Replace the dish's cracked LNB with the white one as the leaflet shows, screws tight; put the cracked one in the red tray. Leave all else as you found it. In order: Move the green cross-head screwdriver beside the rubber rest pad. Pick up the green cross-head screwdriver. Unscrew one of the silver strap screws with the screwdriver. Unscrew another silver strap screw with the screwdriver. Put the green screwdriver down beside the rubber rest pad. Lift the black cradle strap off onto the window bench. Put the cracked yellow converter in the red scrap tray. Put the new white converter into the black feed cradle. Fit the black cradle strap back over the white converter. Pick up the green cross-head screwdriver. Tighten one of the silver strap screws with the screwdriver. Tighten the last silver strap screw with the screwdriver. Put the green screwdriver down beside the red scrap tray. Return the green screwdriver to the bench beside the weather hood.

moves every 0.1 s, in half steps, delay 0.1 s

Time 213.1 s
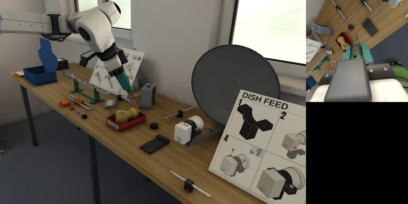C524 R480572444539584538533526409033e406526487

R472588496517474451500e486578483
R483586498518482455500e495568479
R488584501519486458500e490576474
R492584502519490460500
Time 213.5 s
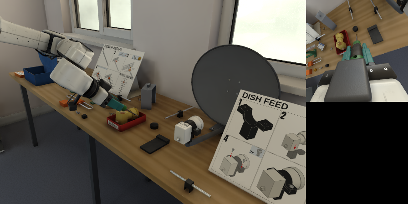C524 R473591443556561557560518422033e402542484

R495586505519492460500e483580465
R498586507517494461500e461592458
R498584509516494463500e437602449
R500576510515496468500e433594444
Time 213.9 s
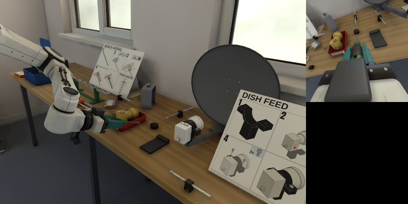C524 R472609444566535567569508428033e397560476

R502568510514498474500e441580444
R502556510512498481500e453562451
R502546508509500487500e475542463
R502536508508500492500e494522477
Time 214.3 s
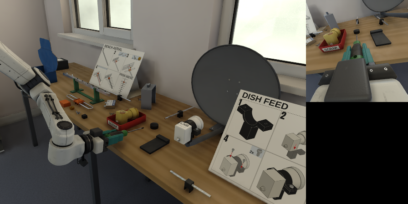C524 R472623445569514571572500430033e385578465

R501528506507500496500
R501520504
R500512502502498500523
R500506502
